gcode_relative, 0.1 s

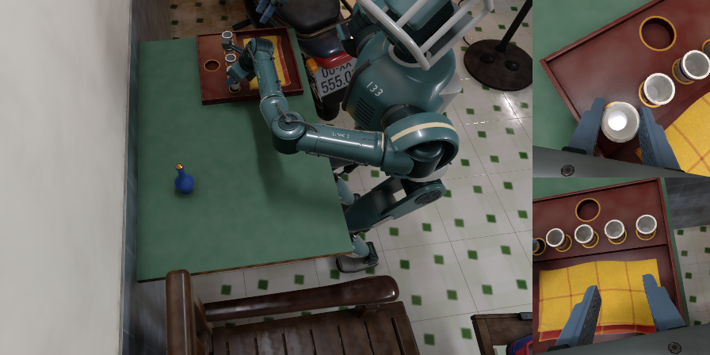R 329 -446 156, 52 6 -85, 10 -99 0, 46. L 446 -259 67, 37 -36 -86, -70 -71 -1, 36. Base. Camera 487 718 1067, -8 -51 -86, -99 14 1

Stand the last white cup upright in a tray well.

T1 G91 G1 X0.0 Y0.0 Z0.0 A0.0 B0.0 C0.0 S46.1
T2 G91 G1 X0.8 Y-0.7 Z-4.1 A0.0 B0.0 C0.0 S0.0
